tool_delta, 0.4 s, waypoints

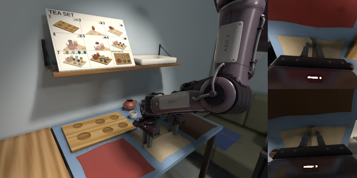R 249 488 741, 0 100 0, 60 0 -80, 29. L 91 488 625, 0 100 0, -59 0 81, 24. Base. Camera 502, 1 31 95, 100 -5 0

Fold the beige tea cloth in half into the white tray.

R500500502500500500490 L500499503500500500495 B500500500
